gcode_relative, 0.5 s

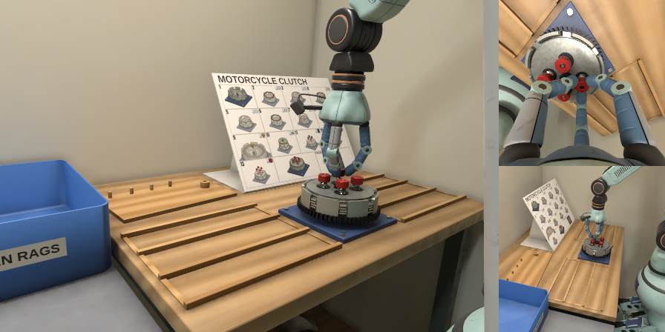R 306 5 93, 0 1 -100, 49 -87 -1, 16, tips 0 -15 147, 14 8 146, -15 8 146. Base. Camera -197 486 258, 85 -47 -24, -48 -88 4

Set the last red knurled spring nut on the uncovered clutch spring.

G91 G1 X-0.1 Y0.3 Z0.0 A-0.4 B0.3 C-59.8 S1.4
